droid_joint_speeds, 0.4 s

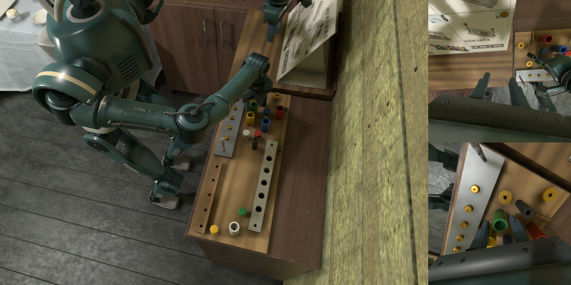R joints 79 -3 -93 65 -99 83 -58, 478 78 60, 0 0 -100, 80 60 0, 42. L joints 98 49 -88 89 -85 97 -156, 506 267 231, 0 -1 -100, -29 -96 1, 42. Torso joints 394. Base. Camera 543 -554 917, -18 46 -87, 97 24 -7

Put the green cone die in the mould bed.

[0.00, 0.00, 0.00, 0.00, 0.00, 0.00, 0.00, 1.00, 0.00, 0.00, 0.00, 0.00, 0.00, 0.00, 0.00, 0.62, 0.000, 0.000, 0.000, 0.000]
